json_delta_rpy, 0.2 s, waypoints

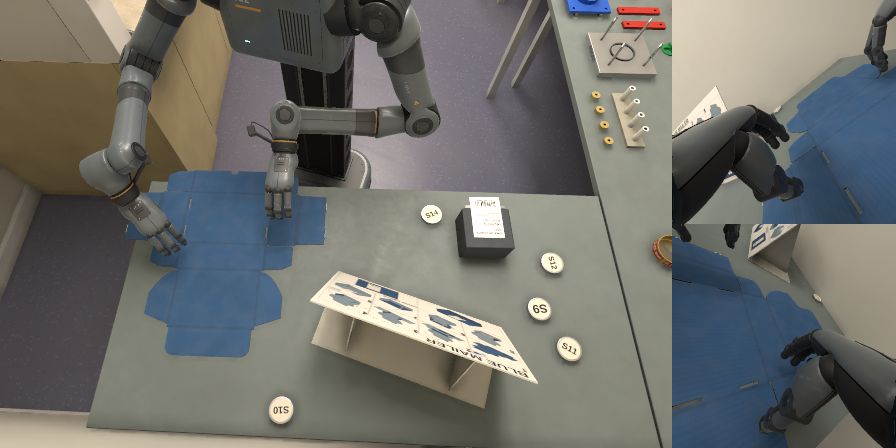R 542 -188 57, -2 -1 -100, 53 85 -2, 85, tips 17 -4 124, 28 97 125, 6 98 125, -17 97 122. L 403 66 86, 34 8 -94, -91 -22 -35, 56, tips 17 -11 123, 27 -83 124, 6 -83 125, -16 -83 121. Base. Camera 813 360 1020, -39 -13 -91, -30 95 -1

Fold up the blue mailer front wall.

{"right": {"position": {"x": -10.8, "y": 38.3, "z": -0.1}, "rotation": {"roll": 1.1, "pitch": -1.0, "yaw": 8.5}, "thumb": {"thumb_x": 0.2, "thumb_y": 0.1, "thumb_z": 0.0}, "index": {"index_x": -0.2, "index_y": 0.2, "index_z": -0.1}, "middle": {"middle_x": 0.0, "middle_y": 0.2, "middle_z": 0.0}, "ring": {"ring_x": 0.4, "ring_y": -0.5, "ring_z": -0.2}}, "left": {"position": {"x": -15.6, "y": -52.2, "z": -3.9}, "rotation": {"roll": 2.7, "pitch": -10.0, "yaw": -0.7}, "thumb": {"thumb_x": 0.1, "thumb_y": 0.0, "thumb_z": 0.0}, "index": {"index_x": 0.1, "index_y": -0.1, "index_z": 0.0}, "middle": {"middle_x": 0.0, "middle_y": 0.2, "middle_z": 0.0}, "ring": {"ring_x": 0.0, "ring_y": -0.5, "ring_z": 0.0}}, "base": {"forward": -0.1, "left": 0.0, "turn_left": 0.0}}
